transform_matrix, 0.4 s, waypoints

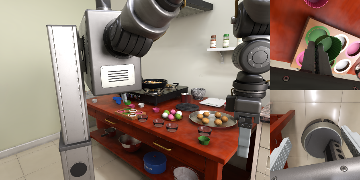R 280 -462 224, 1 1 -100, -82 -57 -1, 92. L 271 503 80, 14 -19 -97, 54 -81 24, 4. Base. Camera -104 -727 451, 34 91 -21, 93 -36 -4
right matrix: 0.568 -0.823 0.008 0.280 -0.823 -0.568 0.006 -0.462 -0.001 -0.010 -1.000 0.224; gripper: 0.092
left matrix: 0.832 0.538 0.137 0.271 0.555 -0.809 -0.194 0.503 0.006 0.237 -0.971 0.080; gripper: 0.004
base: 0.000 0.000 0.000

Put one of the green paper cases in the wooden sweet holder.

right matrix: 0.568 -0.823 0.007 0.281 -0.823 -0.568 0.006 -0.462 -0.001 -0.009 -1.000 0.224
left matrix: 0.839 0.529 0.126 0.268 0.544 -0.817 -0.194 0.504 0.001 0.232 -0.973 0.080; gripper: 0.005
